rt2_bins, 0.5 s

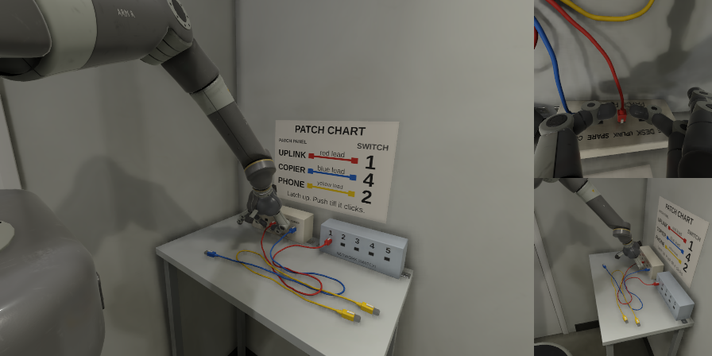R 754 272 48, 42 19 -89, -13 98 15, 19, tips 0 -22 158, 30 110 168, 0 20 161, -30 114 166. Camera 126 -241 421, 75 62 -23, 64 -77 1

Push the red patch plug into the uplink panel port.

0 127 128 127 132 128 126 226 128 128 128 128 137 121 128 127 127 128 132 124
